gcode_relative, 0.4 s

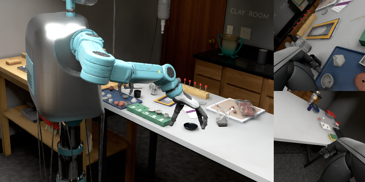R 323 -504 222, 0 1 -100, 91 -42 0, 96, tips 15 -12 123, 21 106 124, 4 106 125. L 410 303 42, -1 0 -100, -100 1 1, 26, tips 15 -19 124, 15 -75 126, 7 -44 74. Base. Camera -394 -1588 829, 39 85 -35, 91 -41 4

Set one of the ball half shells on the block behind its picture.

T2 G91 G1 X0.2 Y0.1 Z-12.5 A0.0 B0.0 C0.0 S25.4
